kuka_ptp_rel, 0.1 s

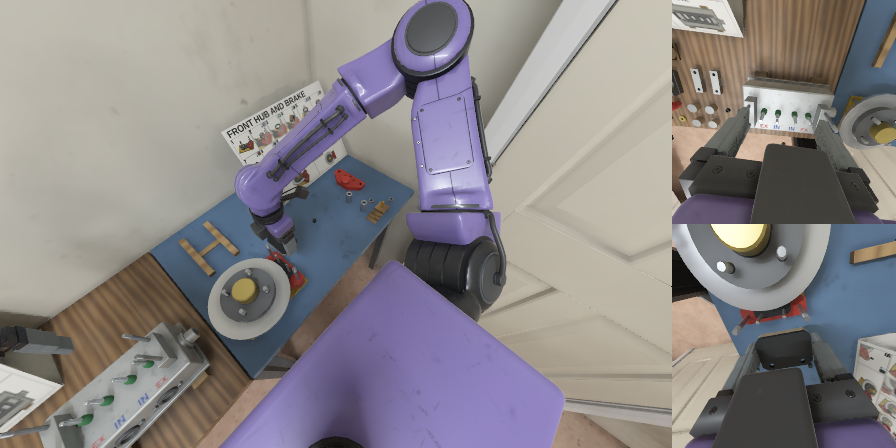R joints 137 34 37 124 -49 -64 -12, 407 -159 142, 0 0 -100, 100 6 0, 71. L joints 164 -7 -10 115 28 -60 0, 448 286 244, 0 0 -100, 0 -100 0, 94. Torso joints 756. Base. Head -46 56. Camera 100 -51 659, 39 -40 -83, -72 -70 0

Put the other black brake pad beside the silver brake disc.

R: PTP_REL {A1 -1.09, A2 -1.97, A3 0.42, A4 -0.08, A5 -1.03, A6 1.59, A7 1.45}
R: GRIP(61.4)
